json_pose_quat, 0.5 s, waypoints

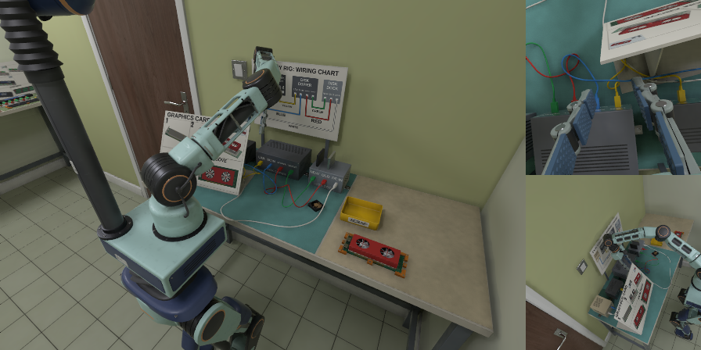R 547 91 1076, -36 -6 -93, -17 99 0, 50. Base. Camera -299 -495 1527, 70 45 -56, 53 -85 -2
{"arm": {"position": [0.547, 0.091, 1.076], "rotation": [0.183, 0.084, -0.979, 0.014], "gripper": 0.050}, "base": [0.000, 0.000, 0.000]}

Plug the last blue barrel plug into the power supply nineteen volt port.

{"arm": {"position": [0.549, 0.057, 1.091], "rotation": [0.185, 0.085, -0.979, 0.016]}}
